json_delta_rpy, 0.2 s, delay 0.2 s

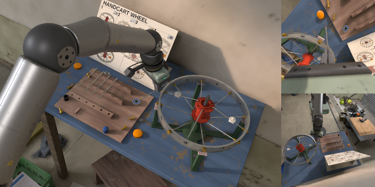R 697 -115 177, 19 -18 -97, 49 87 -7, 1. Camera 37 -334 916, 61 26 -75, 48 -87 9

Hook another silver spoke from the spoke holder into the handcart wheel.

{"arm": {"position": {"x": -6.5, "y": -40.4, "z": 3.6}, "rotation": {"roll": -0.8, "pitch": -3.3, "yaw": -5.1}, "grip": 0.00}}
